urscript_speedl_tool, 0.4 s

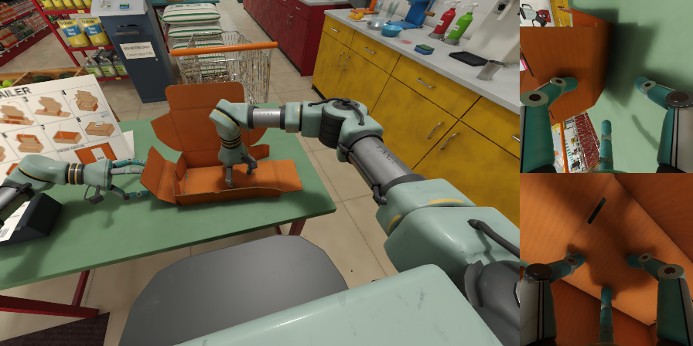R -83 531 434, 0 100 0, -96 0 -28, 66, tips 0 -44 146, 36 21 145, -33 19 145. L -369 490 389, 82 47 31, -20 76 -62, 92, tips 0 54 146, 47 -28 146, -47 -27 146. Base. Camera 548, 0 77 64, 100 0 0

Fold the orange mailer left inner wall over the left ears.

speedl(in_tool([-0.001, -0.001, 0.001, 0.00, 0.00, 0.00]), a=5) # right
rq_move(126) # right
set_thumb([0.000, 0.000, 0.000]) # right
set_index([0.000, 0.000, 0.000]) # right
set_middle([0.000, 0.000, 0.000]) # right
speedl(in_tool([0.027, 0.012, 0.073, -0.13, 0.44, -0.79]), a=5) # left
rq_move(87) # left
set_thumb([0.000, 0.000, 0.000]) # left
set_index([0.000, 0.003, 0.003]) # left
set_middle([0.000, 0.000, 0.000]) # left
set_base([0.000, 0.000, 0.000])
